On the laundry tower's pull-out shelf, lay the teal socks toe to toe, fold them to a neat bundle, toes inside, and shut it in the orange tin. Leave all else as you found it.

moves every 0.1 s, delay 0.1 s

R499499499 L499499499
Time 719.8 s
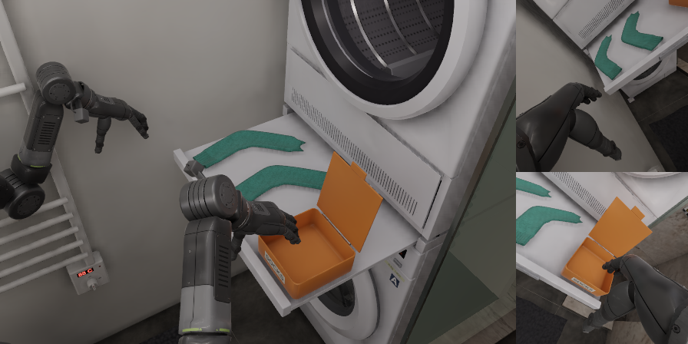C545 R504699401500600500587500550096t515488623i521606624m504606625r487607622l472604602e479678314 L421707485500600500414500450096t515512623i521394624m504394625r487393622l472396602e362723455

R499499495
R498499488
R497498475
R495498461
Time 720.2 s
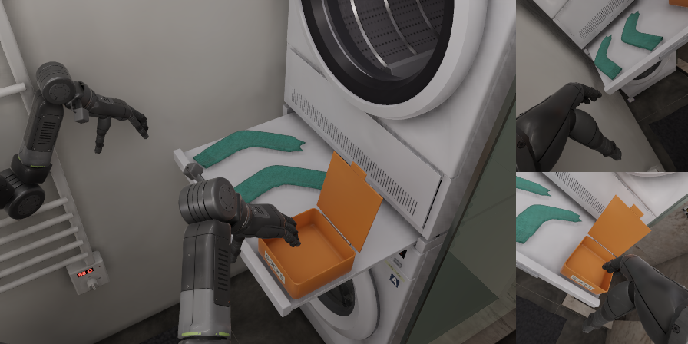C545 R503699397500600500586500550096t515488623i521606624m504606625r487607622l472604602e479678310 L421707485500600500413500450096t515512623i521394624m504394625r487393622l472396602e362723455

R494497449
R493498443
R493498442
R493498443
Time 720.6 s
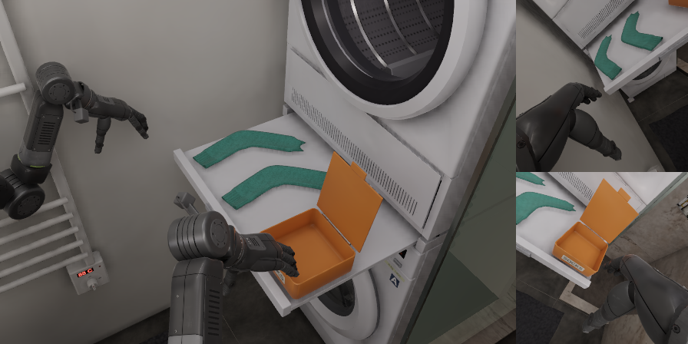C545 R501698376500600500587500550096t515488623i521606624m504606625r487607622l472604602e475676289 L421707484500600500413500450096t515512623i521394624m504394625r487393622l472396602e362723455

R493497445
R493498448
R495498457
R496498469
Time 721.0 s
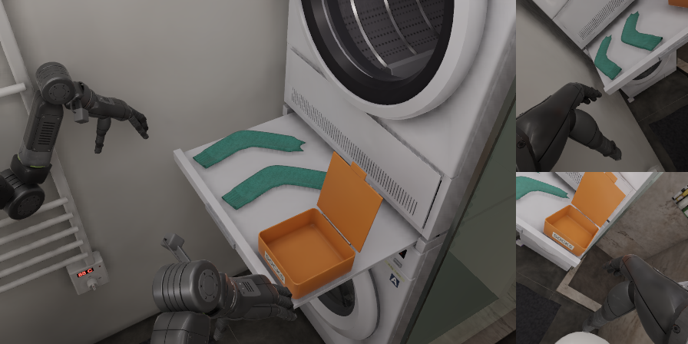C545 R499698356500600500587500550096t515488623i521606624m504606625r487607622l472604602e465671269 L421707484500600500413500450096t515512623i521394624m504394625r487393622l472396602e362723455

R498499483
hold
hold
hold
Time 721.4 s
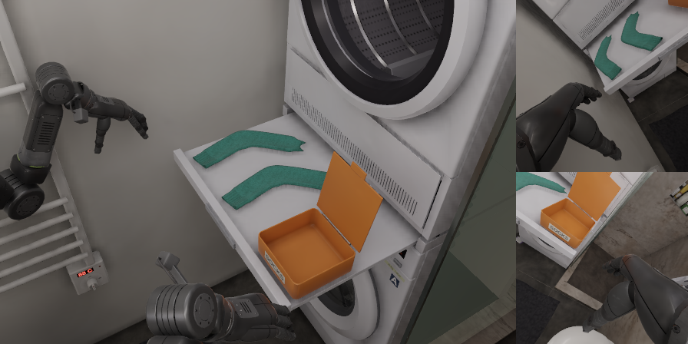C545 R499698352500600500586500550096t515488623i521606624m504606625r487607622l472604602e462668264 L421707484500600500413500450096t515512623i521394624m504394625r487393622l472396602e362723455

hold
R499499500
R499498500
hold
hold
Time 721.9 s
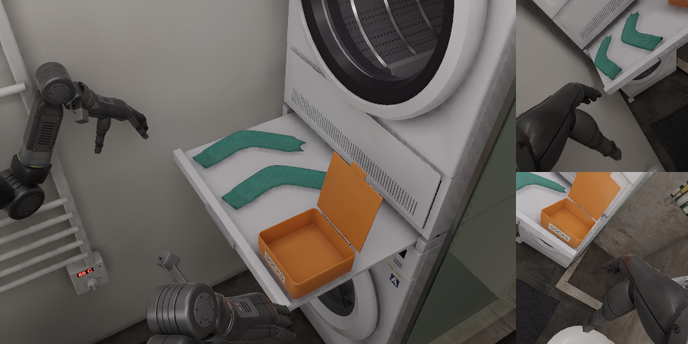C545 R498697352500600500587500550096t515488623i521606624m504606625r487607622l472604602e462668264 L421707484500600500413500450096t515512623i521394624m504394625r487393622l472396602e362723455

hold
B501499500
B506496501
B516489504
B528482506
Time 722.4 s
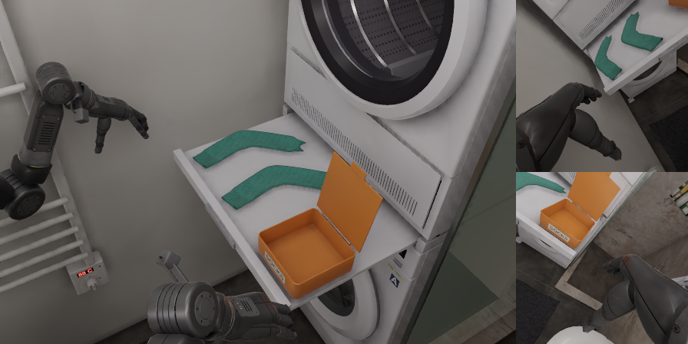C545 R500697352500600500586500550096t515488623i521606624m504606625r487607622l472604602e466668264 L422707484500600500414500450096t515512623i521394624m504394625r487393622l472396602e364723455

B539475508
B547470509
B553466511
B555464511
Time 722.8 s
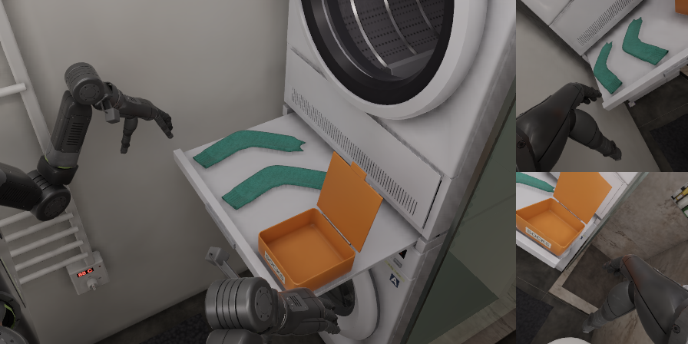C545 R524698355500600500585500553096t515488623i521606624m504606625r487607622l472604602e490669266 L442707485500600500415500447096t515512623i521394624m504394625r487393622l472396602e384723454

R498498500 B555464512
B552466511
B548469510
B540474508
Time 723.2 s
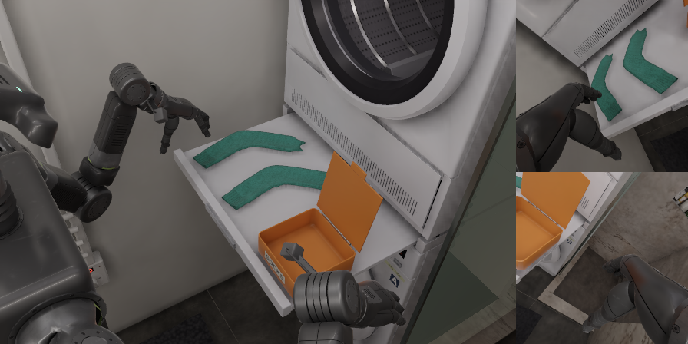C545 R550698358500600500583500555096t515488623i521606624m504606625r487607622l472604602e519668269 L465707486499600500417499445096t515512623i521394624m504394625r487393622l472396602e407723453

B530480506
B519488504
B508495502
hold
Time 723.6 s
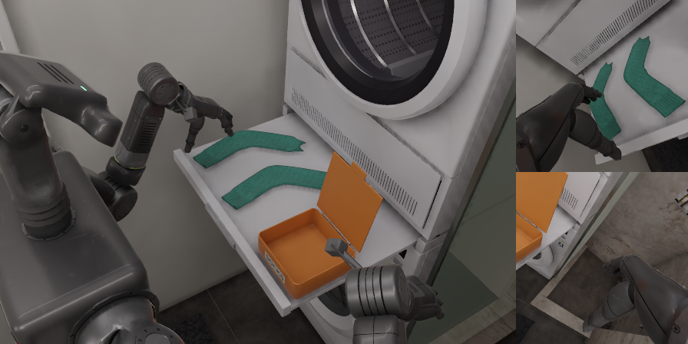C545 R561698360499600500582500557096t515488623i521606624m504606625r487607622l472604602e531668270 L474707486499600500417499444096t515512623i521394624m504394625r487393622l472396602e416723453

hold
hold
hold
hold
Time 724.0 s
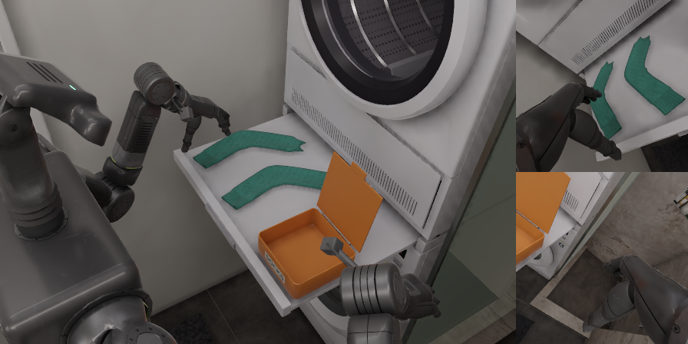C545 R560697360500600500583500556096t515488623i521606624m504606625r487607622l472604602e531668270 L472707486500600500417500444096t515512623i521394624m504394625r487393622l472396602e416723453

hold
hold
hold
R499498500
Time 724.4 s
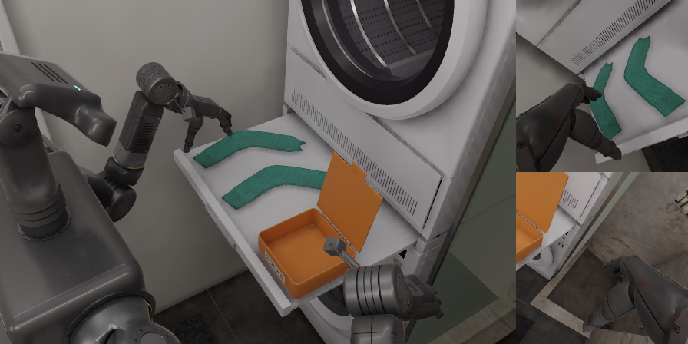C545 R560697360500600500583500556096t515488623i521606624m504606625r487607622l472604602e531668270 L473707486500600500417500444096t515512623i521394624m504394625r487393622l472396602e416723453

R499493500e499496500 L499494500e494493504
R500485500e499489501 L500485500e488482508
R499476500e499482501 L499476501e484472511
R499474500e499479501 L499474501e484469511
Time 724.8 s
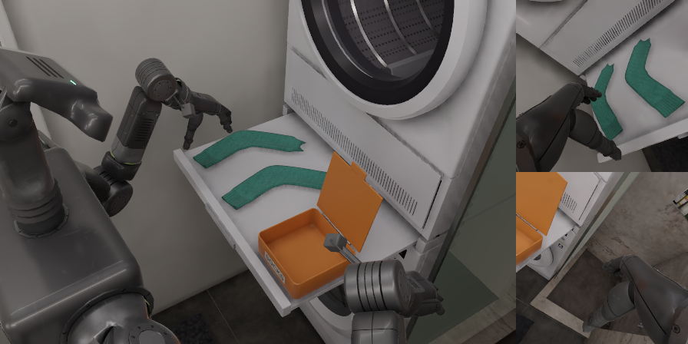C545 R561692360500600500583500556096t515488623i521606624m504606625r487607622l472604602e531665270 L473702486500600500417500444096t515512623i521394624m504394625r487393622l472396602e413717456

R499476500e499479501 L499476500e484470510
R500482501e499481501 L500482500e483473507
R500490501 Le483482507
hold
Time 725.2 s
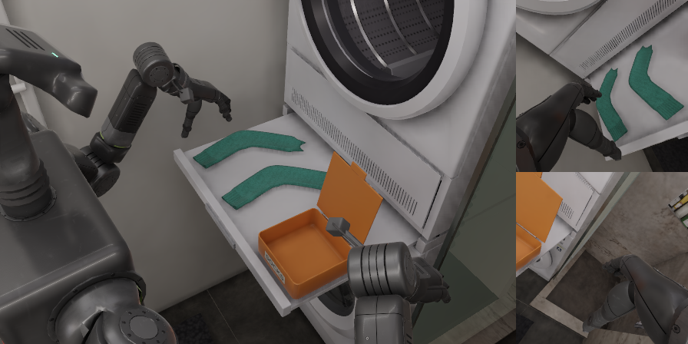C545 R561685360500600500583500556096t515488623i521606624m504606625r487607622l472604602e530658271 L473694487500600500418500443096t515512623i521394624m504394625r487393622l472396602e406706459

hold
L499498500
hold
hold
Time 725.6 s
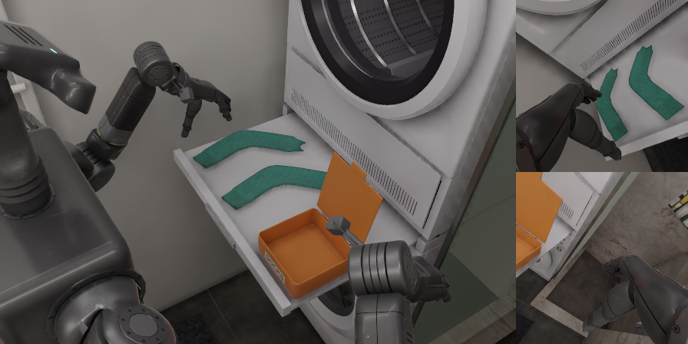C545 R560685360500600500583500556096t515488623i521606624m504606625r487607622l472604602e530658271 L473695486500600500417500444096t515512623i521394624m504394625r487393622l472396602e406706460

L500501501
L501511506500498499500
L501529514499495499500
L498547522499492499500
L494556525500491500500
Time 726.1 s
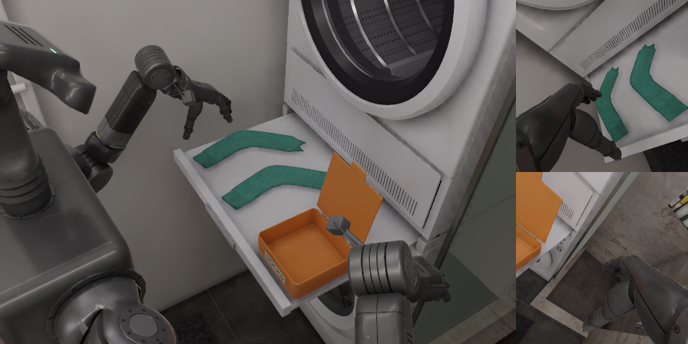C545 R560685360500600500583500556096t515488623i521606624m504606625r487607622l472604602e530658271 L473702490501600499420500440096t515512623i521394624m504394625r487393622l472396602e401709456

L491551521501493501500
L492533513501495501500
L496513505501498500500
hold
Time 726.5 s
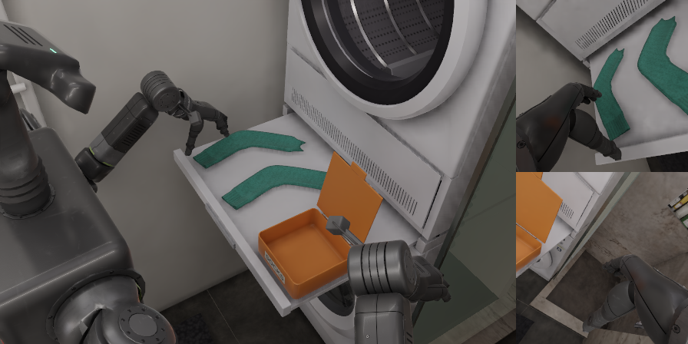C545 R560685360500600500583500556096t515488623i521606624m504606625r487607622l472604602e530658271 L471719497500600499425499433096t515512623i521394624m504394625r487393622l472396602e395713450

hold
hold
hold
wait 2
L499499500
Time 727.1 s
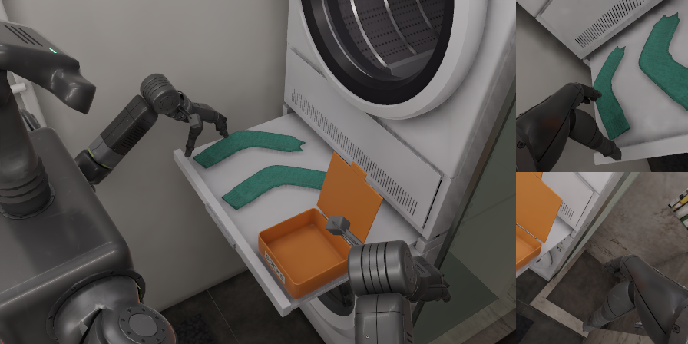C545 R560685360500600500583500556096t515488623i521606624m504606625r487607622l472604602e530658271 L471719497500600500425500434096t515512623i521394624m504394625r487393622l472396602e395713450

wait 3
Lt500496501i500504501m500504500r500505500l500503502
L500501500t500490501i500510501m500510500r500510500l500507504
L500502500t500489501i500512501m500512500r500512500l500509504
L500504500t500487500i500512500m500512500r500512500l501509504
L499504500t500488500i500511500m500512500r500512500l501508503
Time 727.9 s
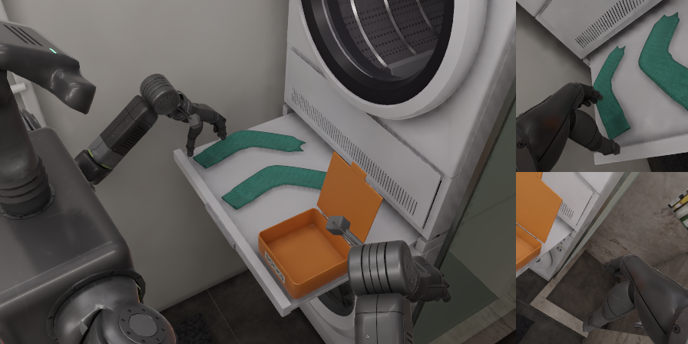C545 R560685360500600500583500556096t515488623i521606624m504606625r487607622l472604602e530658271 L471720497500600500425500434081t515501624i521406626m504405625r488405622l472404606e395713450

L499505500t500488500i500511500m500512500r500512500l500509502
L500504501t500487500i500511500m500512500r500512500l500513501
L500504501t500488500i500511500m500512500r500512500l500513500
L500504500t500490500i500512500m500512500r500512500l500512500
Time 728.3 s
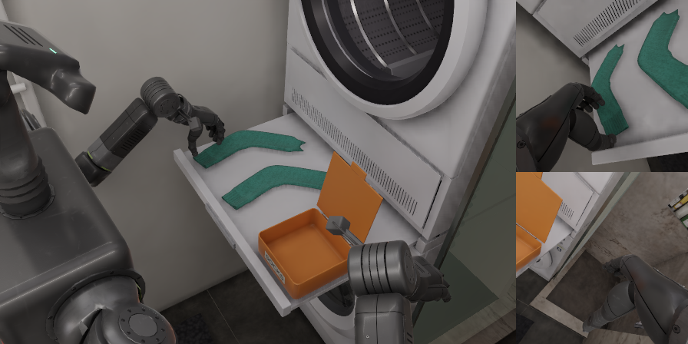C545 R560685360500600500583500556096t515488623i521606624m504606625r487607622l472604602e530658271 L471722497500600500425500434051t515486624i521420626m504420625r488420622l473418609e394713449

L499505500t500492500i500506500m500505500r500505500l500505500
L499506500t500498500i500505500m500505500r500504500l500504500
L499508500t500497500
L500512500t500495499i500505499
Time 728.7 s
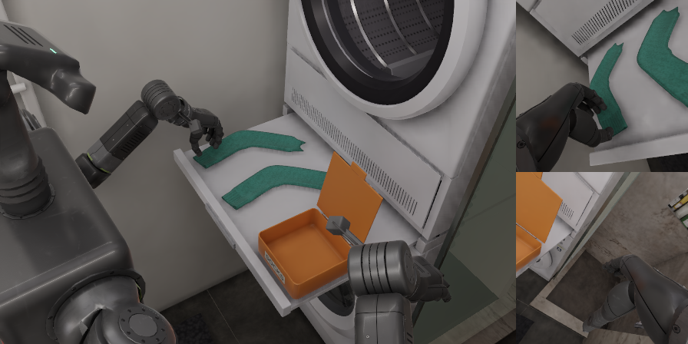C545 R560685360500600500583500556096t515488623i521606624m504606625r487607622l472604602e530658271 L471724497500600500425500434033t515478625i521430626m504429625r488429622l472427609e393714448

L500516500t500499500i500501500
L500517500t499500500i500499500
L499516500t500501500
L499511500
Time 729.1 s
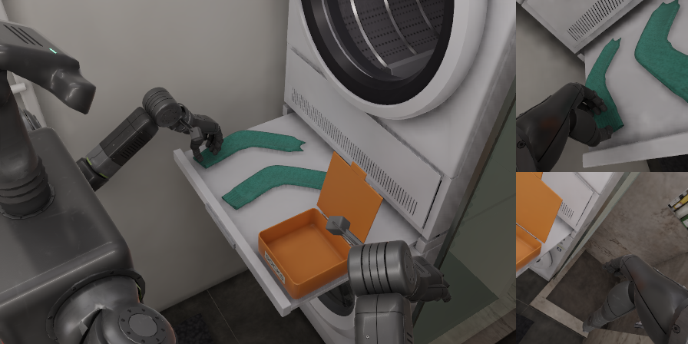C545 R560685360500600500583500556096t515488623i521606624m504606625r487607622l472604602e530658271 L471730497500600500425500434030t515476624i521431625m504431625r488430622l472428609e392715445

L500506500
hold
Lm500499500
hold
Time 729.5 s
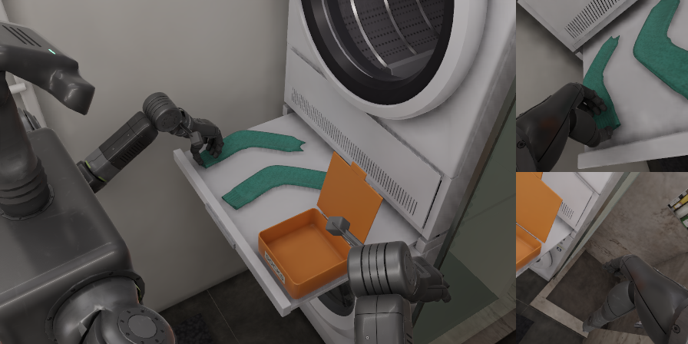C545 R560685360500600500583500556096t515488623i521606624m504606625r487607622l472604602e530658271 L471731497500600500425501434030t515476624i521431625m504431625r488430622l472428609e392715444

hold
Lt500495500i500504500m500504500r500505500l500505500
L499503501t500491500
L499502501t500496500i500505500m500504500r500505500l500505500
Lt501497500i500504500m500504500r500505500l500505500
Lt500497500i500504500m500504500r500505500l500505500
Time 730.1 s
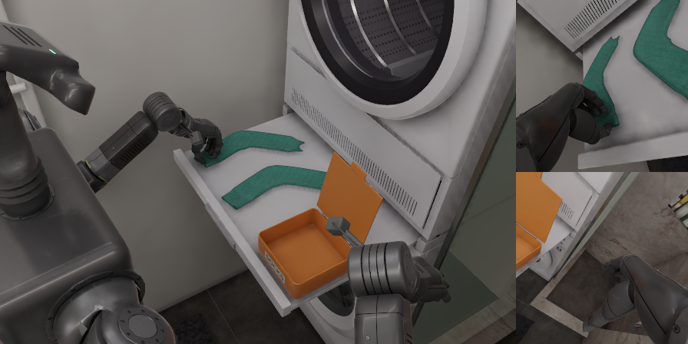C545 R560685360500600500583500556096t515488623i521606624m504606625r487607622l472604602e530658271 L471731497500600500425500434019t515470624i521436625m504436625r488436622l472434609e392715445

L499501500i500505500m500504500r500505500l500505500
Lt500497500i500504500m500504500r500505500l500505500
Lt500497500i500505500m500504500r500505500l500505500
Lt500496500i500505500m500504500r500505500l500505500
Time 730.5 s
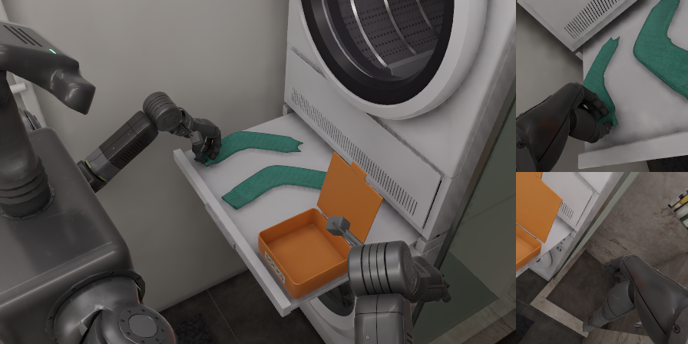C545 R560685360500600500583500556096t515488623i521606624m504606625r487607622l472604602e530658271 L471731497500600500425500434010t515467624i521441625m504441625r488443622l472441609e392715445

Li500505500m500504500r500506500l501505500
Lt500496500i500505500m500504500r500506500l501505500
Lt500496500i500505500m500504500r500506500l500505500
Lt500496500i500506499m500504500r500505500l500505500
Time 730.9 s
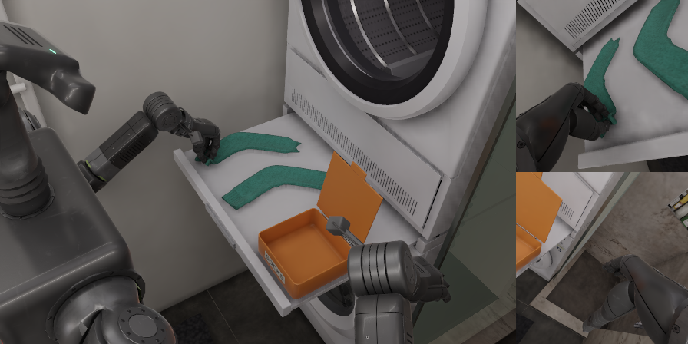C545 R560685360500600500583500556096t515488623i521606624m504606625r487607622l472604602e530658271 L471731497500600500425500434002t515463624i521447626m504446625r487450622l472447609e392715445

Lt500495500i500506499m500505500l500504500
Lt500494500m500505500
Lt500498499i500505498m500505500
Lt501490497i499507498m500503499
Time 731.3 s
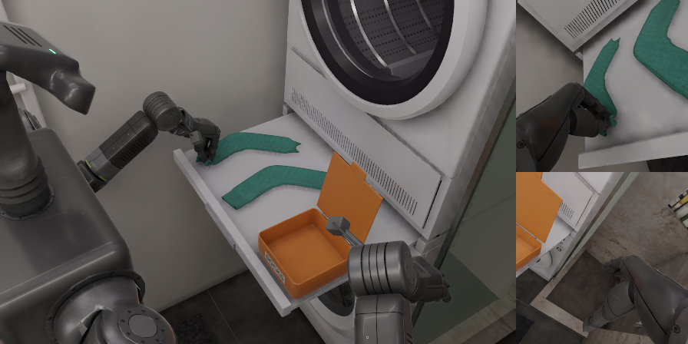C545 R560685360500600500583500556096t515488623i521606624m504606625r487607622l472604602e530658271 L471731497500600500425500434000t515463626i521448626m504450626r487453622l472451609e392715445

Lt502475490i498514494m500506496
Lt504463483i497520491m501508495
Lt505460479i498523489m501509494
L500499500
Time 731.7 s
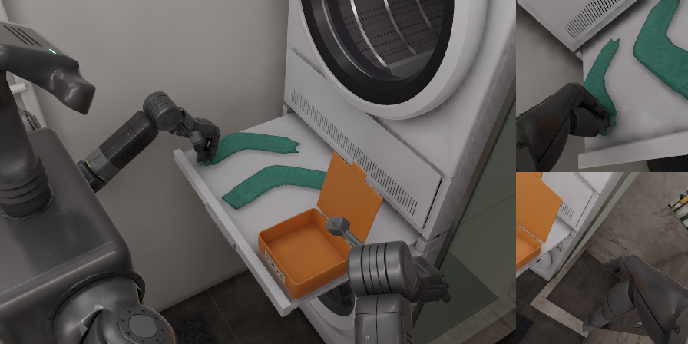C545 R560685360500600500583500556096t515488623i521606624m504606625r487607622l472604602e530658271 L471731497500600500425500434000t515460625i522448626m504450625r487453622l472451609e392715445

L500495500
L502487499
L503479498
R500499500 L505473495
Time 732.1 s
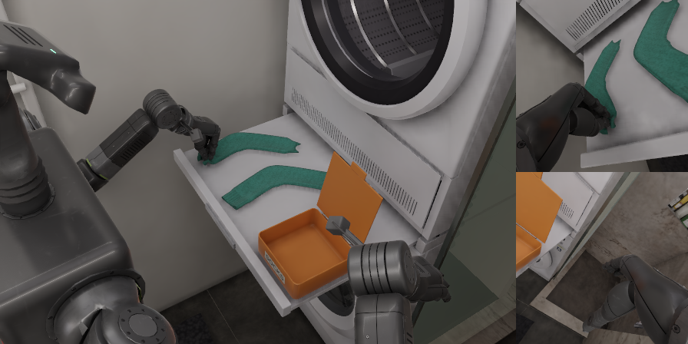C545 R560685360500600500583500556096t515488623i521606624m504606625r487607622l472604602e530658271 L471727496500600500425500433000t514459624i521448626m503449625r487453622l472451609e393715446

L505472494t506464480
L505477495
L504484496
L502492498
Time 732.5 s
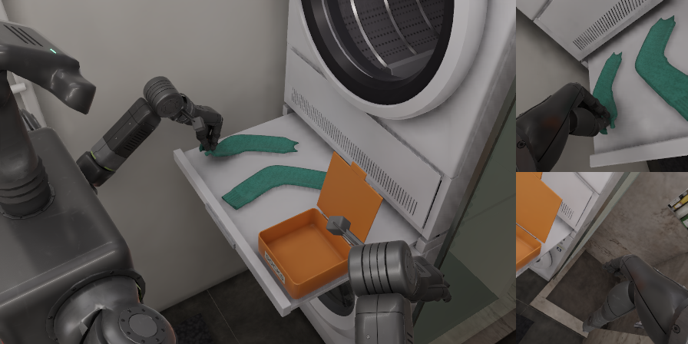C545 R561685360500600500583500556096t515488623i521606624m504606625r487607622l472604602e530658271 L473718494500600500425500434000t514459624i521448626m503449625r487453622l472451609e397713450

hold
hold
hold
L502499496500499500500
L506499490500498500500
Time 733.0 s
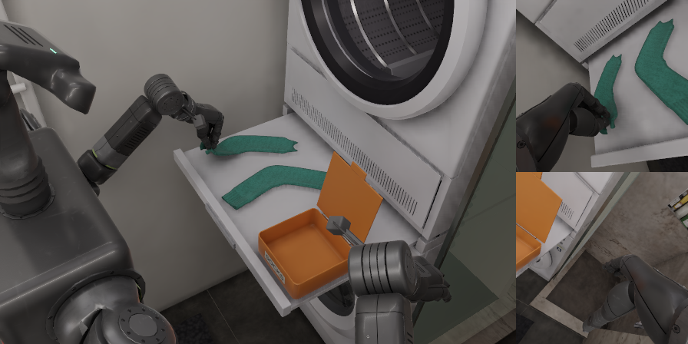C545 R560685360500600500583500556096t515488623i521606624m504606625r487607622l472604602e530658271 L474717494500600500426500433000t514459624i521448626m503449625r487453622l472451609e398713450

L513499479500497500500
L519500470500496500500
L524500462500495500500
L526499460500495500500
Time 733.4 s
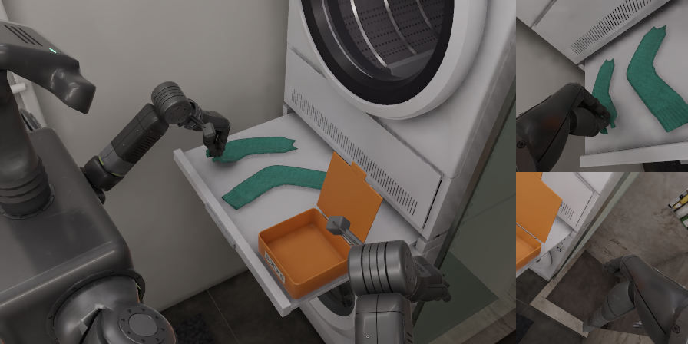C545 R560685360500600500583500556096t515488623i521606624m504606625r487607622l472604602e530658271 L480717483500600500429500429000t514459624i521448626m503449625r487453622l472451609e404715446

L525499461500495500500
L523501463500495500500
L520505468500496500500
L516510474
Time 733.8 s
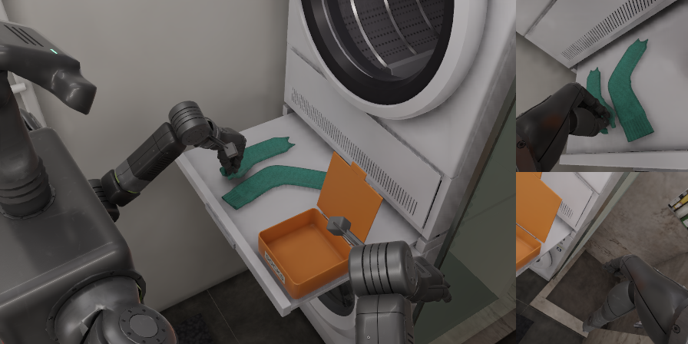C545 R561685360500600500583500556096t515488623i521606624m504606625r487607622l472604602e530658271 L490718469500600500434500425000t514459624i521448626m503449625r487453622l472451609e412717439

L510518483
L505524489499501500500
L502523493500502500500
L500519493
